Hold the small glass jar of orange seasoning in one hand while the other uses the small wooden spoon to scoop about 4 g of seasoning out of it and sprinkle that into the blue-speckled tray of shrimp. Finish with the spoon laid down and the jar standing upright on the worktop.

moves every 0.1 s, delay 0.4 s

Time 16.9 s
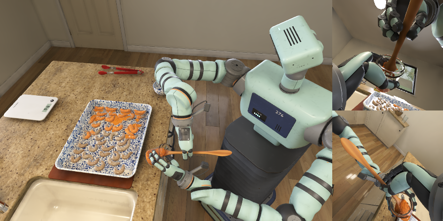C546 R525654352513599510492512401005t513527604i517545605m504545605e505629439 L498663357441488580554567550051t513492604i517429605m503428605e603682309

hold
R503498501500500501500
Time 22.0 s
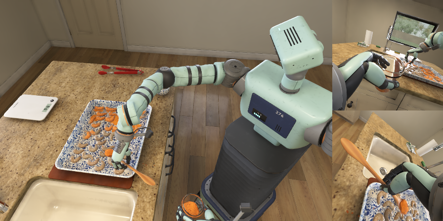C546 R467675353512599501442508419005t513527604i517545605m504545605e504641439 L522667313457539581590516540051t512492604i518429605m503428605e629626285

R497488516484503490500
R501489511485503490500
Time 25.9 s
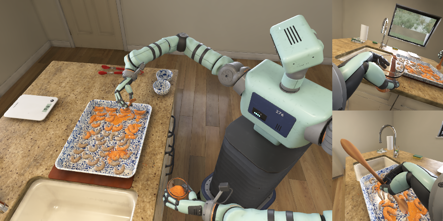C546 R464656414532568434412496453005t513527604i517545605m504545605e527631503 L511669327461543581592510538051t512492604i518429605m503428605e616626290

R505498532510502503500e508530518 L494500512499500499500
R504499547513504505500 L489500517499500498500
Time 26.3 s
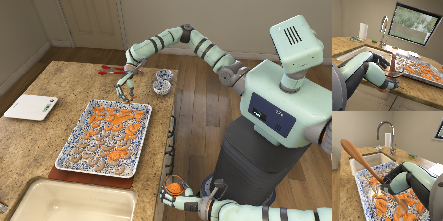C546 R464656420529574440411497454005t513527604i517545605m504545605e530624504 L509669330462544582592509538051t512492604i518429605m503428605e615626290

R505511547517504505500 L488501518500500498500
R505512546517504505500 L488501517500500497500
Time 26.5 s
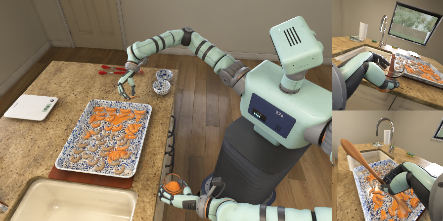C546 R465656430526581447410499455005t513527604i517545605m504545605e533635510 L507670333463545581592508538051t512492604i518429605m503428605e611627292

R505513547516503506500 L488501518
R505513547516503505500 L488500519499500498500
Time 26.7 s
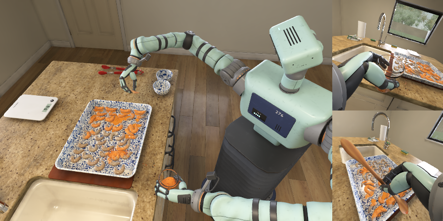C546 R465659442520587455409500459005t513527604i517545605m504545605e537641514 L504671337464546581592507538051t512492604i518429605m503428605e607627295

R505513547516503505500 L488500519499500498500
R505514546516503505500 L488500518499500498500
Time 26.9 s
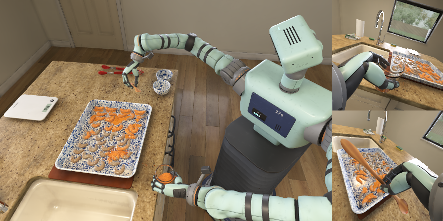C546 R466662453515593466407501462005t513527604i517545605m504545605e540644517 L501671341465546581593505537051t512492604i518429605m503428605e603626298

R504516543516503505500 L489502517500500498500
R504518539514503505500 L490504516500500498500
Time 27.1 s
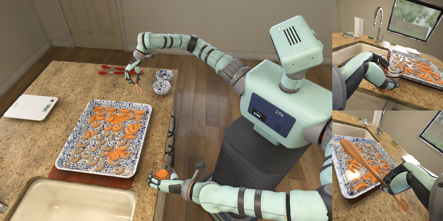C546 R466664461511596474407501464005t513527604i517545605m504545605e542646518 L498672344465547581593504537051t512492604i518429605m503428605e601626299

R503523527510502503500 L493510512
R502528515506501502500 L496516507499500499500
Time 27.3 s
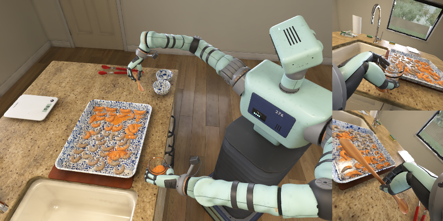C546 R467669475506599488405502468005t513527604i517545605m504545605e548651521 L495672349467549581593502537051t512492604i518429605m503428605e596625305

R502532505503500501500 L499522503
R502534500 L501524500
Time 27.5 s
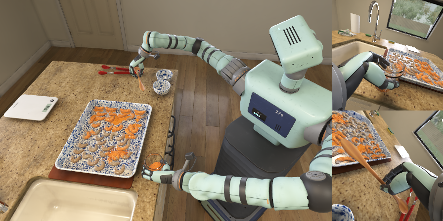C546 R467672482503600497405502470005t513527604i517545605m504545605e550652522 L492673352467549581593501537051t512492604i518429605m503428605e594625307

R502531499 L503522500
R502525499 L503517500
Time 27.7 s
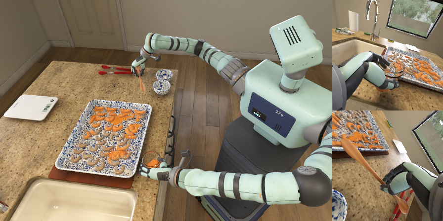C546 R467679490500600505404501472005t513527604i517545605m504545605e554657524 L490677356468550581593500537051t512492604i518429605m503428605e590628310

R502518500 L502512500
R502511500 L502507500
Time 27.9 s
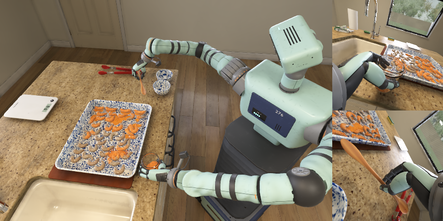C546 R467684491499600507404501472005t513527604i517545605m504545605e555659524 L489680356469550581593499537051t512492604i518429605m503428605e590630310

R501505500 L502504500
R501502500 L502502500
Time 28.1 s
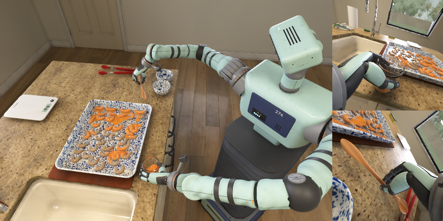C546 R467692491500600507404501472005t513527604i517545605m504545605e556663523 L490686356469550581593499537051t512492604i518429605m503428605e590635309

hold
hold
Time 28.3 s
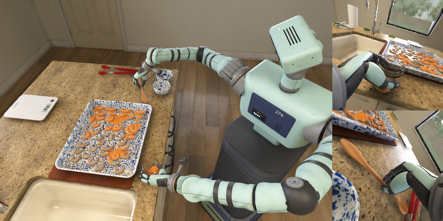C546 R467697491500600507404502472005t513527604i517545605m504545605e557666523 L490690356468550581593499537051t512492604i518429605m503428605e589639309

hold
hold
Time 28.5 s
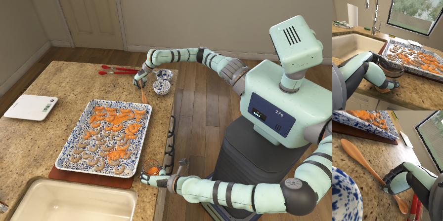C546 R467698491500600507404501472005t513527604i517545605m504545605e557666523 L490691356468550581593499537051t513492604i518429605m503428605e589640309

hold
L502498500
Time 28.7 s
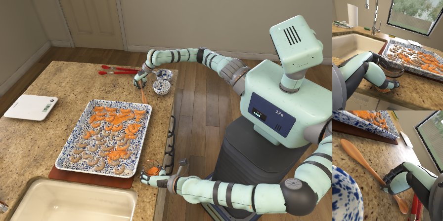C546 R467699491499600507404501472005t513527604i517545605m504545605e557667523 L490691356468550581593500537051t513492604i518430605m503428605e589640309

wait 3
L502498500
hold
hold
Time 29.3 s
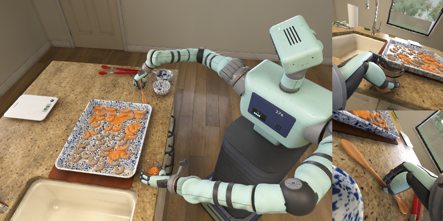C546 R467699491499600507404501472005t513527604i517545605m504545605e557667523 L490691356468550581593499537051t513492604i518430605m503428605e589640309

hold
Rt499506498i500497499m500497498 Lt501478497i500514499m500509499
Rt500502500i500499500m500499500 Lt500493500i500504500m500503500
Rt500499500i500501500m500501500 Lt500501500i500499500m500499500
Rt500499500i500501500m500502500 Lt500501500i500499500m500499500
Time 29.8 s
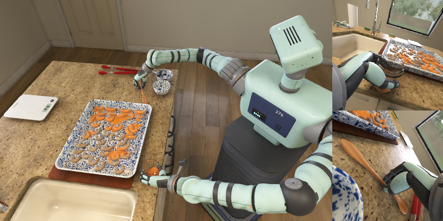C546 R467699491500600507404501472005t513527604i517545605m504545605e557667523 L490691356468550581593499537051t513492604i518430605m503428605e589640309

Rt500498500i500502500m500502500 Lt500501500i500498500m500498500
Rt500498500i500503500m500503500 Lt500501500i500497500m500497500
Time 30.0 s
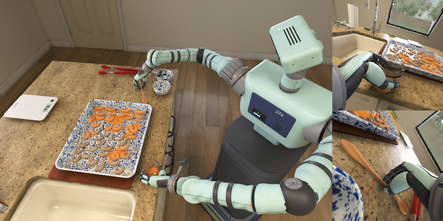C546 R467699491500600507404501472006t513527604i518545605m504545605e557667523 L490691356468550581593499537051t513492604i518429605m503428605e589640309

Rt500494500i500509500m500508500 Lt501506500i500494500m500494500
Rt500489500i500514500m500513500 Lt500511500i500489500m500489500
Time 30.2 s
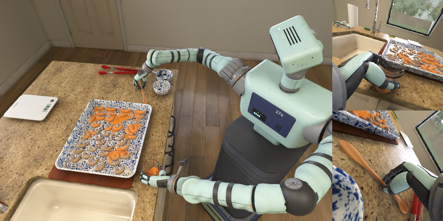C546 R467699491500600507404501472008t513526604i518546605m504547605e557667523 L490691356468550581593499537055t513495604i518428605m503426605e589640309

Rt500485500i500518500m500514500 Li500491500m500490500
Rt500490500m500513500 Lm500495500
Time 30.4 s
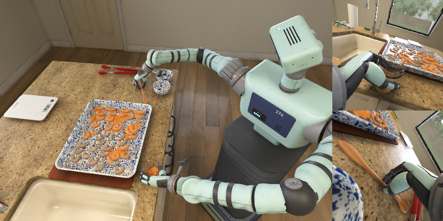C546 R467699491499600507404501472010t513525604i518547605m504548605e557667523 L490691356468550581593499537056t513495604i518427605m503426605e589640309

Rt500496500i500510500 Lt500501500
Ri500504500
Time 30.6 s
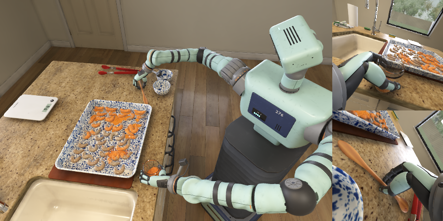C546 R467699491499600507404501472022t513520605i518554605m504554605e557667523 L490691356468550581593499537067t513501605i518421605m503420606e589640309

Ri500501500
hold
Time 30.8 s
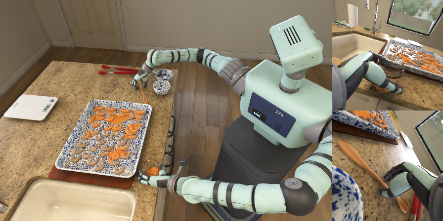C546 R467699491499600507404501472040t513512605i518565605m504563605e557667523 L490691356468550581593499537078t513506604i518416605m503415606e589640309

hold
Ri500499500
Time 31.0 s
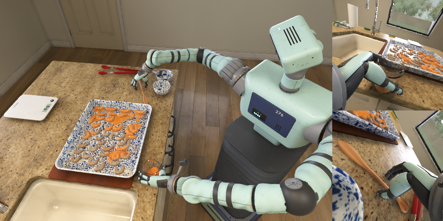C546 R467699491499600507404501472044t512511605i518568605m504567605e557667523 L490691356468550581593499537078t513506604i518416605m503415606e589640309

hold
R502497499 L502499501
R502494499 L502499500
R502489500 L503497496
R502483500500500501500 L505494492
R505477499498500505500 L507491488
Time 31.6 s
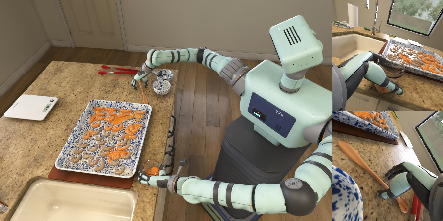C546 R467699491499600507404501472044t512511605i518568605m504567605e557667523 L490691356468550581593499537078t513506605i518416605m503415606e589640309

R509473498496500508500 L509488484
R513470497494499512500 L510485482
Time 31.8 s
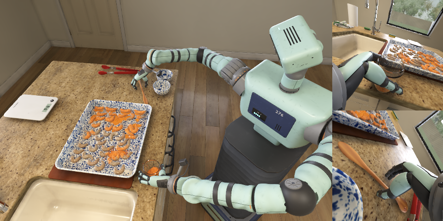C546 R467698491500600507404501472044t512511605i518568605m504567605e557666523 L490691356468550581593499537078t513506605i518416605m503415606e589640309

R516468497493499515500 L510482481
R516469497492499516500 L510478480
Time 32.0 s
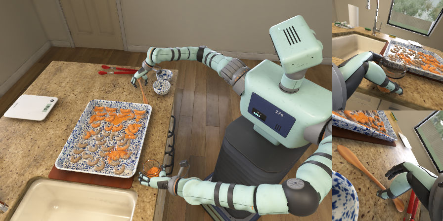C546 R468694491498600506404500472044t512511605i518568605m504567605e557665523 L490689354468550581593499537078t513506605i518416605m503415606e590638308

R515471497493499515500 L510474479
R512478498495500511500 L510472479
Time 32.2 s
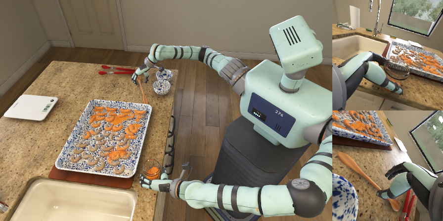C546 R469688490491600503404492472044t512511605i518568605m504567605e560665524 L492687350468550581593500537078t513506605i518416605m503415606e592635307

R508485498496500507500 L509474480
R504492499 L507481485
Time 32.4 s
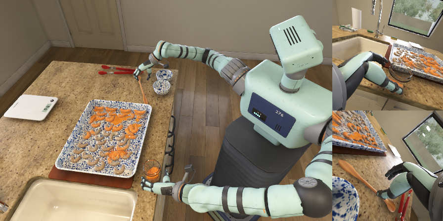C546 R472681490479598497406479472044t512511605i518568605m504567605e565669525 L494683345468550581593500537078t513506605i518416605m503415606e594631305

R501497500499500501500 L505488491
L503493496
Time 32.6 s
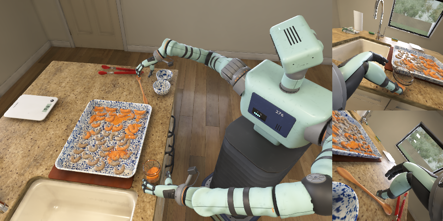C546 R475674489467594492410466474044t512511605i518568605m504567605e571674524 L496676339468550581593500537078t513506605i518416605m503415606e597622304

hold
hold
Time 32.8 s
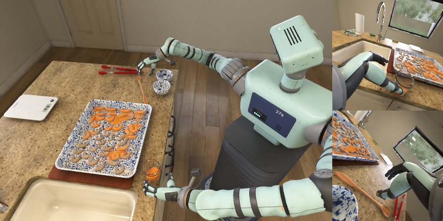C546 R476673489465593490411463474044t512511605i518568605m504567605e572675524 L498672336468550581593499537078t513506605i518416605m503415606e599618304

hold
hold
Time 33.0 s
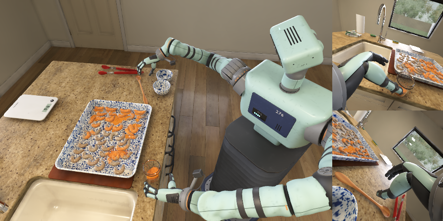C546 R476673489464593490411463474044t512511605i518568605m504567605e572675524 L498670335468550581593499537078t513506605i518416605m503415606e599617304

hold
hold
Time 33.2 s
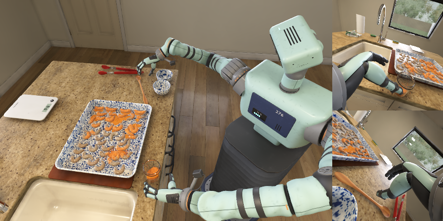C546 R476673489464593489411463474044t512511605i518568605m504567605e572676524 L498670335468550581593499537078t513506605i518416605m503415606e599617304

hold
hold
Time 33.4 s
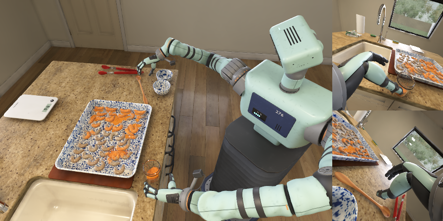C546 R476673489464593489411463474044t512511605i518568605m504567605e572676524 L498670335468550581593499537078t513506605i518416605m503415606e599617304

hold
hold
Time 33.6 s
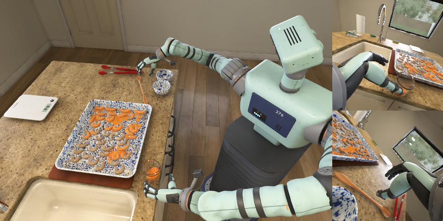C546 R476673489464593489411463474044t512511605i518568605m504567605e572676524 L498670335468550581593499537078t513506605i518416605m503415606e599617304

hold
